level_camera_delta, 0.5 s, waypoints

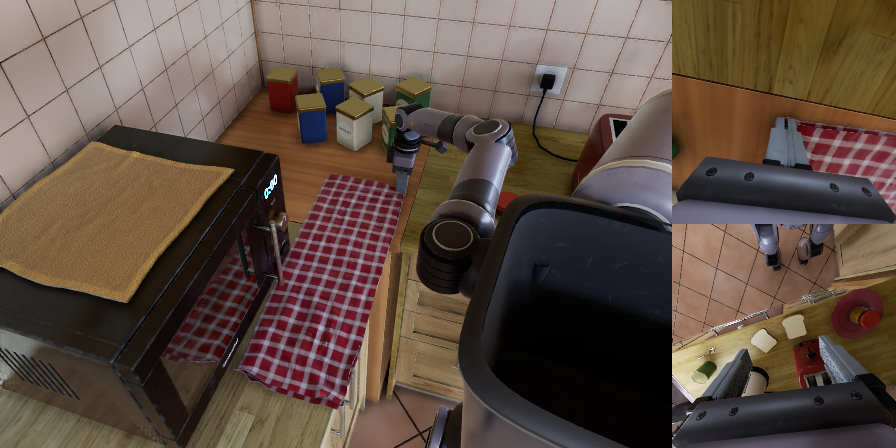R 640 443 617, 0 100 0, -90 0 44, 94. L 162 829 1000, -3 100 -4, -27 -5 -96, 3. Camera 844, -1 69 72, 100 2 0

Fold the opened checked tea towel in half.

R500500501 L500502500500500500497
